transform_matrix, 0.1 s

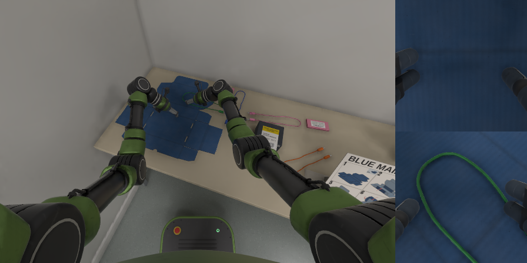R 787 15 839, 64 30 -71, 50 -86 8, 85, tips 0 -52 145, 12 51 146, -12 51 146. L 683 158 842, 32 -11 -94, -43 -90 -5, 83, tips 0 50 145, 12 -50 147, -12 -50 147. Base. Head 0 58. Camera 104 1 1576, 53 0 -85, 0 -100 0
right matrix: 0.585 0.499 0.639 0.787 0.406 -0.862 0.302 0.015 0.702 0.083 -0.708 0.839; gripper: 0.085; thumb: 0.000 -0.052 0.145; index: 0.012 0.051 0.146; middle: -0.012 0.051 0.146
left matrix: 0.843 -0.430 0.322 0.683 -0.420 -0.902 -0.105 0.158 0.336 -0.046 -0.941 0.842; gripper: 0.083; thumb: 0.000 0.050 0.145; index: 0.012 -0.050 0.147; middle: -0.012 -0.050 0.147
base: 0.000 0.000 0.000
head: 0.000 1.013

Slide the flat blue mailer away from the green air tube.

right matrix: 0.586 0.499 0.639 0.787 0.406 -0.863 0.302 0.015 0.701 0.083 -0.708 0.837; index: 0.012 0.050 0.146; middle: -0.012 0.050 0.146
left matrix: 0.843 -0.430 0.322 0.682 -0.420 -0.902 -0.105 0.158 0.335 -0.046 -0.941 0.840; thumb: 0.000 0.051 0.145
